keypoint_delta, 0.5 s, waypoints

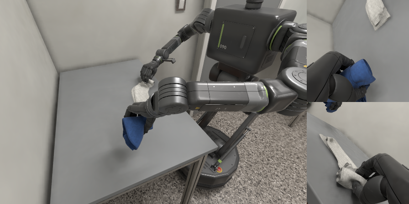R -36 500 848, -30 84 -45, -47 -54 -70, 2, tips 17 45 119, 21 63 125, 3 62 124, -13 58 122, -27 59 110. L -47 402 359, -27 95 -15, 49 0 -87, 16, tips 15 -32 124, 21 -63 125, 4 -63 125, -12 -58 122, -27 -60 110. Base. Camera 707, 0 62 78, 100 0 0

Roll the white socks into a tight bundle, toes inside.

R489482483512508514516516518t504530482i498473489m501487495r500497500l500498500 L500500501497499503502499496t500499500i500500500m500500500r500500500l500499500 B501500500
